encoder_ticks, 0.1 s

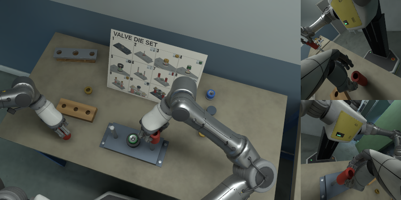R joints 74 58 -33 118 136 -96 -46, 451 -138 241, 0 0 -100, -69 72 -1, 32, tips 14 25 134, 27 73 135, 7 73 135, -11 46 60. L joints 101 91 -97 132 140 -60 -72, 409 262 109, 0 0 -100, 42 91 0, 49, tips 13 -18 134, 25 -83 136, 6 -84 136, -11 -44 71. Torso joints 666. Base. Camera 174 -203 1157, 40 11 -91, 26 -97 -1
2888,2711,1674,3385,3598,958,1525,32,14,25,134,27,73,135,7,73,135,-11,46,60,3192,3087,946,3552,3637,1368,1230,49,13,-18,134,25,-83,136,6,-84,136,-11,-44,71,666,0,0,2048

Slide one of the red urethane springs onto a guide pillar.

2886,2701,1669,3399,3596,962,1521,17,13,46,129,24,61,132,7,64,132,-11,45,61,3189,3086,945,3553,3635,1372,1229,49,13,-18,134,25,-83,136,6,-84,136,-11,-44,71,668,0,0,2048
